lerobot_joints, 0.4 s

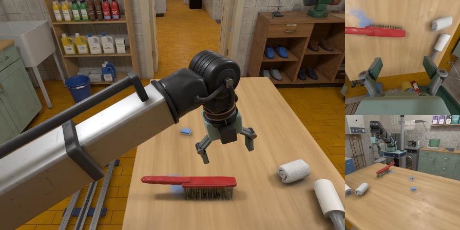R joints -28 107 208 125 -3 -93 -71, 777 369 214, 24 7 -97, 96 13 25, 96. Torso joints 566. Base. Camera 660 -9 611, -3 80 -59, 100 1 -3
{"j1.pos": -27.6, "j2.pos": 106.7, "j3.pos": 208.5, "j4.pos": 124.8, "j5.pos": -2.7, "j6.pos": -92.6, "j7.pos": -71.1, "grip.pos": 100, "t1.pos": 565.6, "forward.pos": 0.0, "left.pos": 0.0, "turn_left.pos": 0.0}

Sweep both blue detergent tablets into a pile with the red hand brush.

{"j1.pos": -33.4, "j2.pos": 105.4, "j3.pos": 155.3, "j4.pos": 73.8, "j5.pos": -9.3, "j6.pos": -81.5, "j7.pos": -28.1, "grip.pos": 100, "t1.pos": 565.6, "forward.pos": 0.0, "left.pos": 0.0, "turn_left.pos": 0.0}
